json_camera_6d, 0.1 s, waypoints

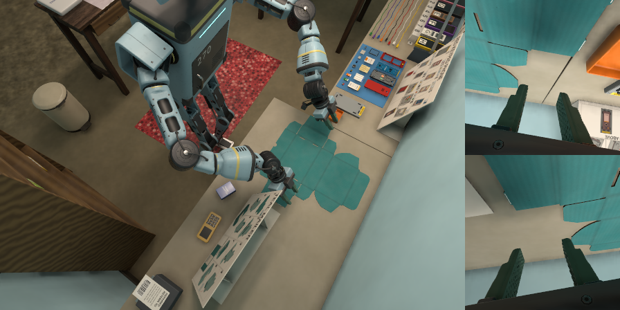R 242 167 1055, 53 67 52, 56 -73 38, 50. L 461 -145 1182, 58 61 54, 55 -78 29, 38. Base. Camera 1120, -3 -40 -92
{"right": {"position": [0.242, 0.167, 1.055], "rotation": [-0.641, -0.089, 0.762, 0.559, -0.735, 0.384], "gripper": 0.050}, "left": {"position": [0.461, -0.145, 1.182], "rotation": [-0.597, -0.127, 0.793, 0.552, -0.781, 0.291], "gripper": 0.038}, "base": [0.000, 0.000, 0.000]}

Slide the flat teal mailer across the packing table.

{"right": {"position": [0.252, 0.183, 1.077], "rotation": [-0.640, -0.093, 0.763, 0.560, -0.736, 0.380], "gripper": 0.041}, "left": {"position": [0.474, -0.129, 1.204], "rotation": [-0.608, -0.115, 0.785, 0.554, -0.770, 0.317], "gripper": 0.038}, "base": [-0.001, -0.001, 0.000]}
